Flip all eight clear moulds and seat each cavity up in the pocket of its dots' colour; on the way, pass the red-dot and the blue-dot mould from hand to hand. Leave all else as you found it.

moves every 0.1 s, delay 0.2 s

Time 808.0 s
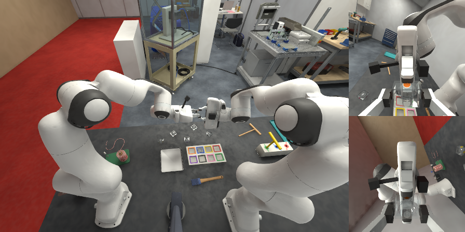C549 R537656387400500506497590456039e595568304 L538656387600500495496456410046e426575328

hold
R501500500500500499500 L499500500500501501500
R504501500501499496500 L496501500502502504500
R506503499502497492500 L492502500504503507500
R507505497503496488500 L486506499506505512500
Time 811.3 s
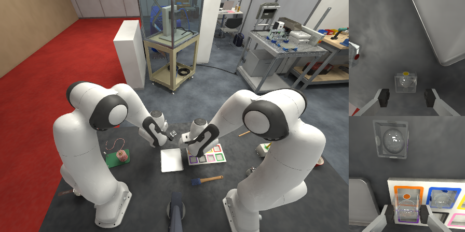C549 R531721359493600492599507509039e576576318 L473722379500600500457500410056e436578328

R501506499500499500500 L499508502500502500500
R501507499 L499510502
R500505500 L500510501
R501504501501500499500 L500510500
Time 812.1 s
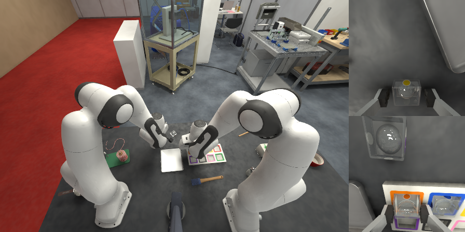C549 R531725359495600493599506509039e574578321 L473728380500600499455500411054e439582333

R499503499504499497500 L500501499500500500490
L500501500500500500490
R500501500 L500501500500500500490
hold
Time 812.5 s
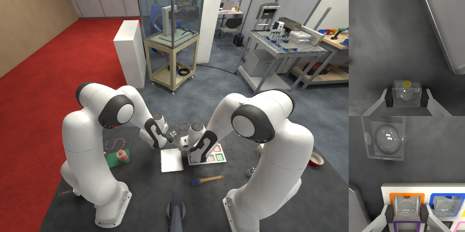C549 R531726358500600500600500510039e569579319 L473728380500600500455500411039e439582333

hold
hold
hold
R500501500500500500510
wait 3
R500497500498501500500 L500498499498499500500
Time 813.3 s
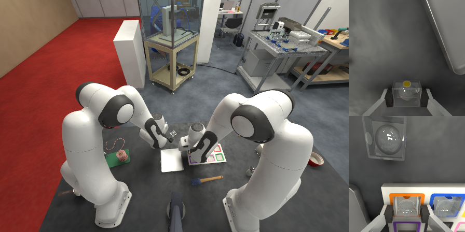C549 R531726358500600500599500510048e568579319 L473728380500600500455500410039e439582333

R500492500494502501500 L501493499495498498500
R501485501490504503500 L503485500491496496500
R502478502487506505500 L506478501487494493500
R503472504485507507500 L510472501485492491500
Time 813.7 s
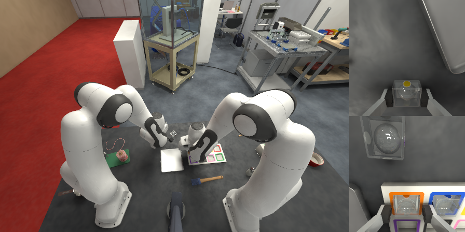C549 R531725358500600498600501509049e571578319 L473728380501600498456498410039e437582333

R503470506486508510500 L513469501485491490500
R504469508488510513521 L518467502487491488500
R505468510490510514500 L521466503488490487500
R506467512493510515500 L523465503490489487500
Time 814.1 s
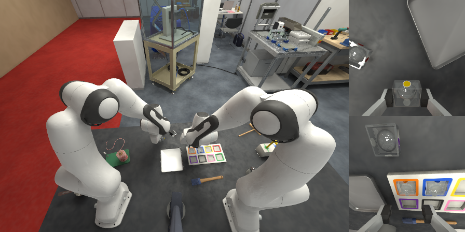C549 R533714360488597478599512497049e581573314 L477716380514597478466484407039e427577331

R506466513495510516500 L525465504491489486500
R507466515497510516500 L527465504492490485500
R507466516498509517500 L529465505493490484500
R507467516499509517500 L531465505494490484500
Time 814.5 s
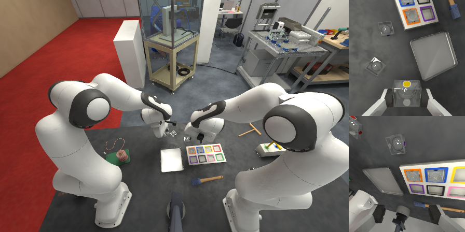C549 R535700365463588472592533480070e585569305 L487702381536588468477476406039e424574326

R507467516500508517500 L531465505494490484500
R507468516501508518500 L532466505495490483500
R507469517501508518500 L532467505496490483500
R506470517501507518500 L532469505496490483500
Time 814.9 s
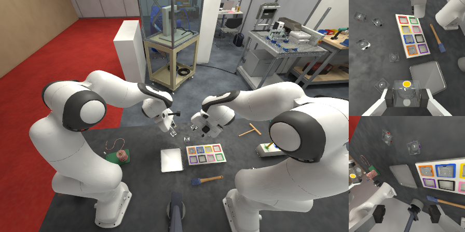C549 R538685371438576478578554468070e586566296 L500687383559574468485471406039e423572322

R505471516502507518500 L532470505496491482500
R504474515502507518500 L532471505497491482500
R502476514501506519500 L530473504497491482500
R501478513501505519500 L529476504496492482500
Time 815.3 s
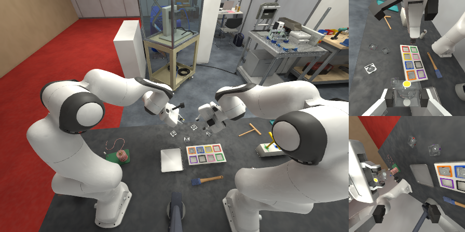C549 R540672378418557488557573462070e587566293 L514673385580554474491468406039e423571321

R499480512501505519500 L527479504495492482500
R497483510500506519500 L526482503495492482500
R496487508499506519500 L524485503495491483500
R495490507499505517500 L520489502494492484500
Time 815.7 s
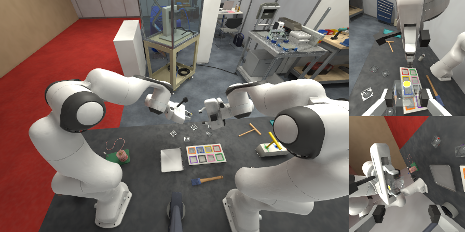C549 R541662384405532496531587461070e590566296 L527663386594530482494464407039e424572323

R493494505498504515500 L515492501495494486500
R493497502498503512500 L510496501496495489500
R496499500498502507500 L506498501497497493500
R498499500499501504460 L503499500498499496500
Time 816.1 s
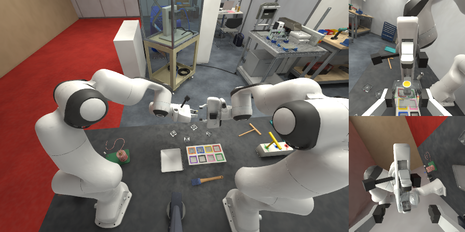C549 R538657387400507504505591458070e593567302 L536658387599507492495459409039e424575328

R499499500500500502460 L501498500
R500499500500500500460
R500499500500500500460
R500500500500500500460
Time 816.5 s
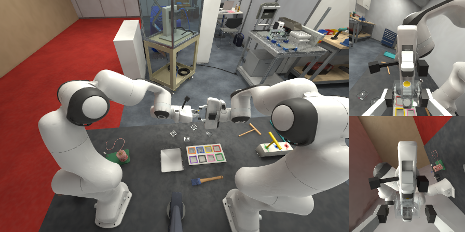C549 R537657387400500505497590456052e594568304 L537657387600500494495456410039e424576330

hold
hold
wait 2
L500500500500500501517
hold
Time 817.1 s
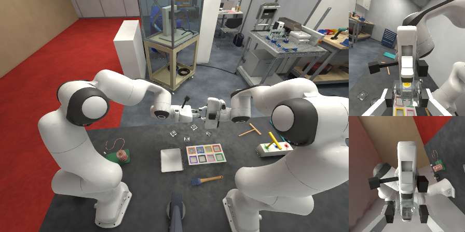C549 R537657387400500505498590456039e594568304 L538657387600500494495456410039e424576330

L500500500500500500500
hold
R501500500500499498500 L498500500500499502500
R505501499501498494500 L495501500500499506500
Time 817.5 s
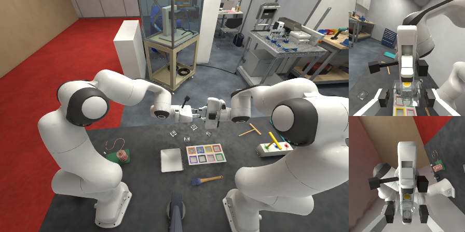C549 R537656387400500505498590456039e594568304 L538657387600500494495456410056e424576330

R509504497502497490500 L490504501499499511500
R512508495503495486500 L485508502498498515500
R514512493503494483500 L483512503498498518500
R515515492503494482500 L482516503499498519500
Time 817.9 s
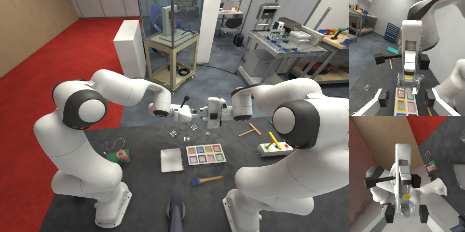C549 R539657387400508503506590458039e593567302 L535658388599509496500455411056e424574326

R514519490503494482500 L480520503499498519500
R513523488503493482500 L480523503498498519500
R512526486503493482500 L479526504498498519500
R512528485503494482500 L479528505498498519500
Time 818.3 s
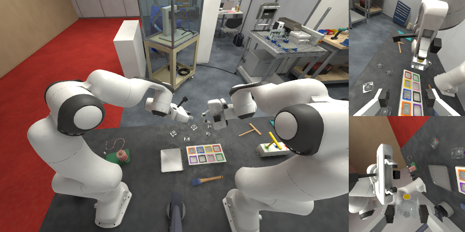C549 R546665383407537494536586465039e591566297 L526666389592539498517455412056e425571320

R512530485503494482500 L479531505498498519500
R512532484502493482500 L480533504498498519500
R511533484502493482500 L480535504498498520500
R510534484503493482500 L480535504498498520500
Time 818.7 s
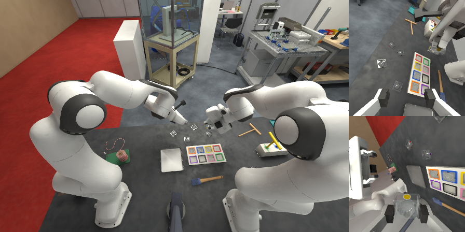C549 R552678376421560487561575474039e590566295 L516678391578563499532459415056e426572321

R509535484504493482500 L481536504499498519500
R508536484504493482500 L482536504499499519500
R508536485504493482500 L484536503499499519500
R507535486504494482500 L485536503499498519500
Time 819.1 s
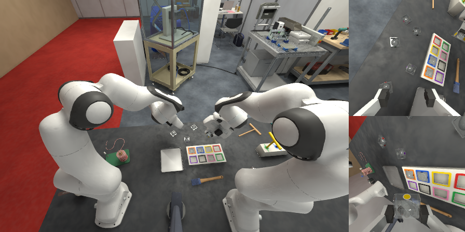C549 R557693369441579483581557484039e589566296 L507694393557582499545468417056e428575326

R506534487505494483500 L486535502499498519500
R506533489505493483500 L487534502500498519500
R505531491506493483500 L490532502501498519500
R504529493507493483500 L492530501501498519500
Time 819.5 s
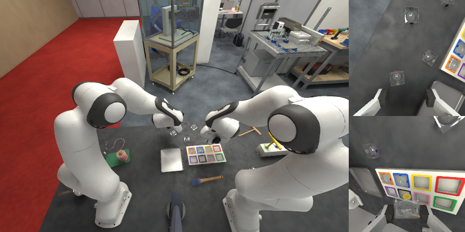C549 R560706364462591484593537495039e588568302 L501707395534594498554478418056e435580331

R502525495506494485500 L494525500501498517500
R500518497505496489500 L496518500501499514500
R500511499504497494500 L498510500501500509500
R500505499 L499504500501500504500
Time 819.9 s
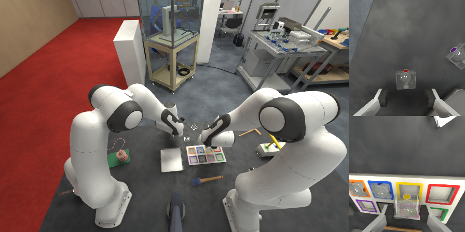C549 R562718362488599489599513507039e587571312 L498719395508600499560494420056e447586332

hold
hold
R500500500500500499500
hold
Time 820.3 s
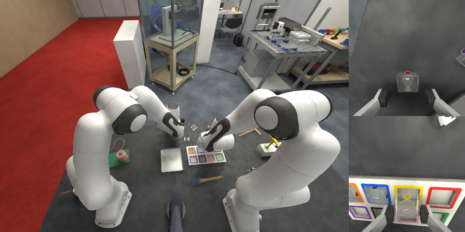C549 R562721361493599492599508510039e585573315 L497722396500600500561500421056e451587331

hold
hold
R500503500 L501504499500499500500
R501506500 L501508499
R501506500 L501510499
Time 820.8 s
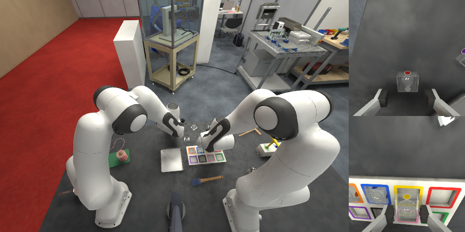C549 R562721361494600493599507510039e585573315 L497722396500600500561500420056e451587331

R500505501 L500510500
R501504501 L500510500
R501503501501500499500 L500509500500500500460
R501503501503500497500 L500505500500500500460
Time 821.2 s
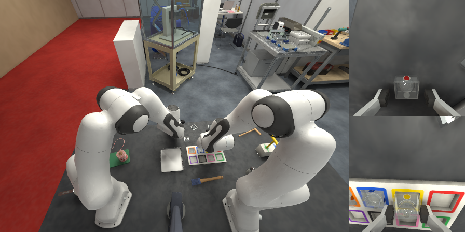C549 R562724362494600492599507510039e585574318 L497726395500600500561500421056e453590333

R500503500505500496500 L500503500500500500460
R499504499505500497500 L500501500500500500460
R499504499504500497500 L500501500
hold
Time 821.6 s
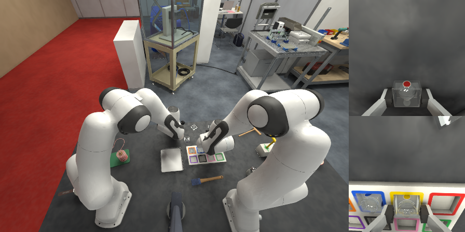C549 R562725362497600496599503510039e582575319 L497728395500600500561500421039e454591334

hold
hold
hold
hold
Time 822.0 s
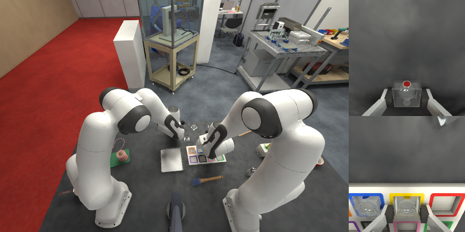C549 R562726362500600500600500510039e578576319 L497728395500600500561500421039e454591334

R500500500500500500510
hold
hold
hold
R500497500499501502500 L500498500498500499500
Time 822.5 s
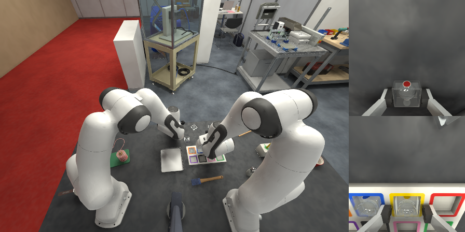C549 R562726362500600500600500510049e578576319 L498728395500600500561500421039e454591334

R499492500497502505500 L500492499495501497500
R499485501495503508500 L502485500493501493500
R499480502493504510500 L504479499492500489500
R498476504492505512500 L505475498491500487500
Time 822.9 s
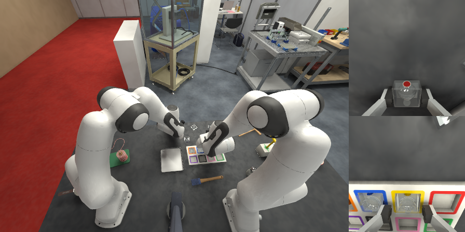C549 R562724361495600497600505508049e582575318 L498726395503600495560494421039e452590335

R496471506492506515500 L508470498493500485500
R495468508492507517521 L510466498496500482500
R493465509493507517500 L512464498499499480500
R492464511493507517500 L513463498500499480500e481485488
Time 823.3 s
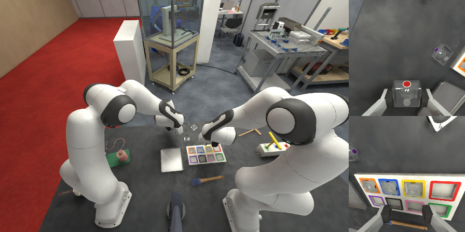C549 R561712363475596488597525498049e590570309 L501715394523596485557474422039e441585336

R492463513494507518500 L515463496501499481500
R492463514495507518500 L517462496503499481500
R490463515496507518500 L518462496504500481500
R490464516497507519500 L519462496504500481500
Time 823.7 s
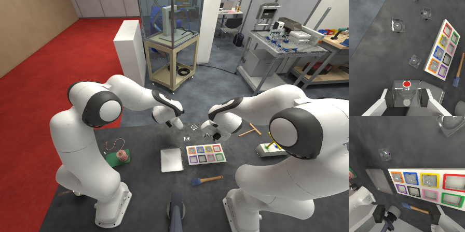C549 R558699368453587484588545487070e587567298 L506701393547587487550461422039e432579331

R490464516497507519500 L520463496504500481500
R489465516497507519500 L520464496504500481500
R489467516497507519500 L520466497504501481500
R489468515498506519500 L520467497505501481500
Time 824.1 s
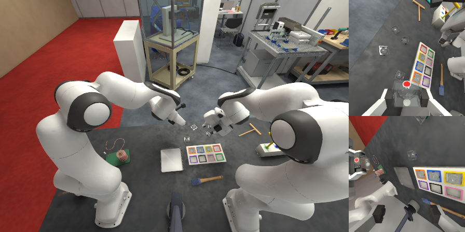C549 R553683374430570486571566476070e587566294 L514685391570571492538454420039e428574324

R488470514498506519500 L521469496505501481500
R487473514498506519500 L521471496505501481500
R487476513497506519500 L520475496505501481500
R487478512497506519500 L519478497504501480500
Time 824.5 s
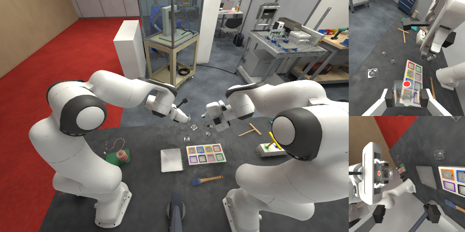C549 R547668381411545493545583466070e588566294 L524669389589546496522452415039e427571320

R486482510498506519500 L519482497504502480500
R486486508498506519500 L517485498504502481500
R488490506497505517500 L515490498502502483500
R490494504497504514500 L511494499501502486500
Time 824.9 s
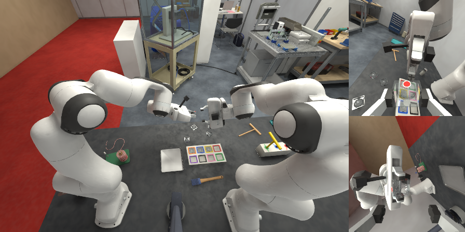C549 R541659386402519500518590460070e592567298 L533660388598519497506454411039e426572321

R493497502498503510500 L507497499501501490500
R496498500499502506460 L504499499501501494500
R499499500499501503460 L502499499
R500498500500500501460
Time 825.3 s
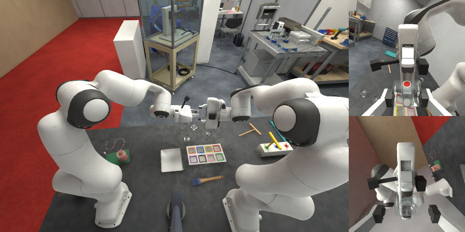C549 R537657387400501505499590457070e594568304 L537657387600501495496456410039e426575328

R500499500500500500460
R500499500500500500460 L500499500
R500499500500500500460
hold
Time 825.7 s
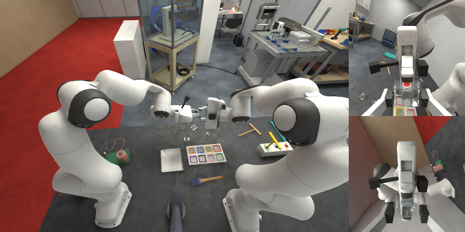C549 R537657387400500505497590456039e595568304 L537657387600500494495456410039e426576329

hold
hold
L500501500500500500517
hold
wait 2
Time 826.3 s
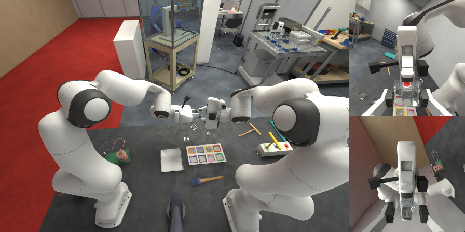C549 R537657387400500505498590456039e595568304 L537657387600500494495457410039e426576329

hold
hold
R502501500500499498500 L499500500500500502500
R505502499501498494500 L496501500501501506500
R510504498502497490500 L492504499502502511500
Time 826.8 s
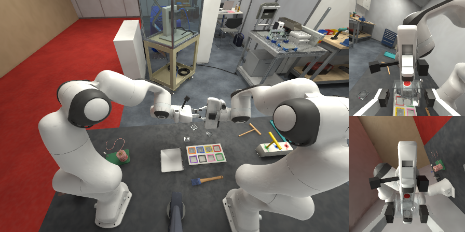C549 R537656387400500505498590456039e595568304 L537657387600500494495457410056e426576329

R514508496503495486500 L489508499503503515500
R518512494504494483500 L488512499504503518500
R519515492503494482500 L489516499504503519500
R520519490503494482500 L490520498504504519500
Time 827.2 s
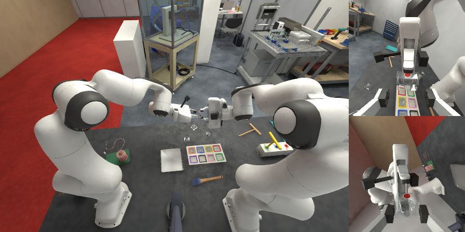C549 R541658386401514501512590459039e593567301 L534659387599515492499458409056e426573324

R520523488503493482500 L492523498504504519500
R521526487503493482500 L493525498504503519500
R521528486502493482500 L494528496504503518500
R521530486502494482500 L494531496503504518500
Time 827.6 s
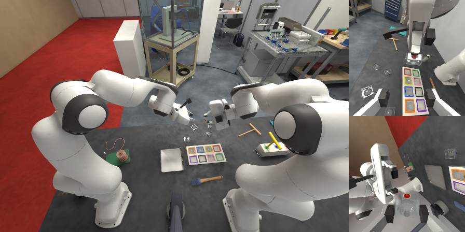C549 R550667382409540493540585466039e591566296 L529667386590542488505464407056e427572321

R520532486503493482500 L495534496503504519500
R520534485503493482500 L495534496504503519500
R520535485503493482500 L497535495504504519500
R519535484503493482500 L497536496504504519500
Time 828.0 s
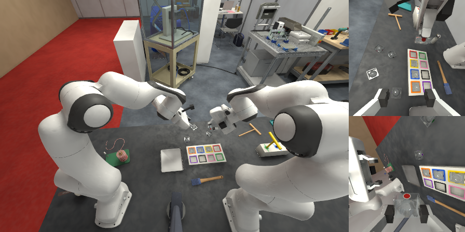C549 R559680376423563486564573475039e590566295 L527680385574566486508471405056e430574325

R517535485504493482500 L497537496504504519500
R516536486504493482500 L497536496505504518500
R515536487504493482500 L498536496505504518500
R514534488505493482500 L499534496505504518500
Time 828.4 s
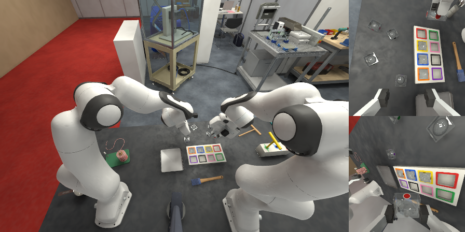C549 R568695370444581483583554486039e590566297 L525696383552585487509479403056e437579329

R512532490506494482500 L498533497506504518500
R510531492506494483500 L498531497507504518500
R508530493506493483500 L498530498507504518500
R505525495506494485500 L498525499506503516500
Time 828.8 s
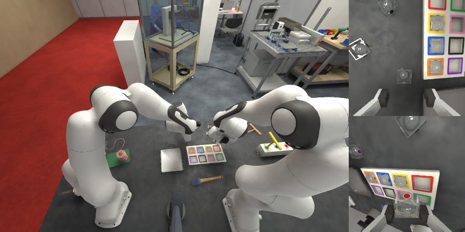C549 R575709365469594485595531498039e592568304 L524711382526596491507488401056e448585330

R501518498506496489500 L498518499505502513500
R500511499504497493500 L500510500504501508500
hold
L499501500
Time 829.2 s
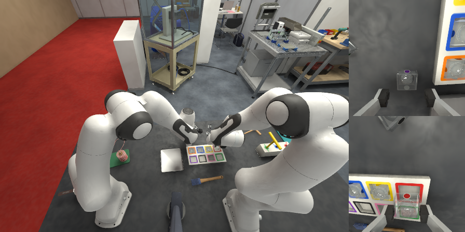C549 R577720363491599491599509508039e594572313 L524721382503600498504498400056e459590327

hold
hold
hold
R500503500 L500503500500502500500
